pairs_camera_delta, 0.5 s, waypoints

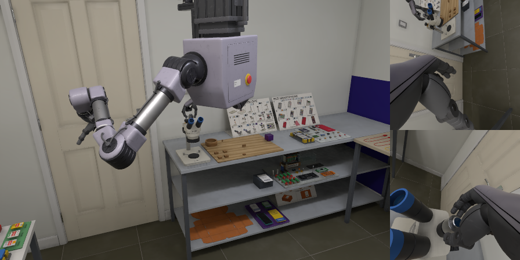R -31 -94 1946, 6 94 34, -99 2 13, 42, tips 15 18 124, 23 75 125, 5 75 125, -11 40 66, -27 38 59. L -451 46 1235, -38 87 31, -49 9 -86, 96, tips 15 12 123, 26 -106 124, 5 -106 125, -16 -106 122, -40 -102 103. Base. Camera 1639, -5 -94 -33

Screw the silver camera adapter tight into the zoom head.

R: position x=+2 y=-2 z=+0 rotation rx=-3.0 ry=-47.0 rz=-15.8 grip=+1 thumb thumb_x=+0 thumb_y=+0 thumb_z=+0 index index_x=+0 index_y=+0 index_z=+0 middle middle_x=+0 middle_y=+0 middle_z=+0 ring ring_x=+0 ring_y=+0 ring_z=+0 little little_x=+0 little_y=+0 little_z=+0 | L: position x=+0 y=+0 z=+0 grip=-1 thumb thumb_x=+0 thumb_y=+0 thumb_z=+0 index index_x=+0 index_y=-1 index_z=+0 middle middle_x=+0 middle_y=+0 middle_z=+0 ring ring_x=+0 ring_y=+0 ring_z=+0 little little_x=+0 little_y=+0 little_z=+0 | base forward=+0 left=+0 turn_left=+0.0
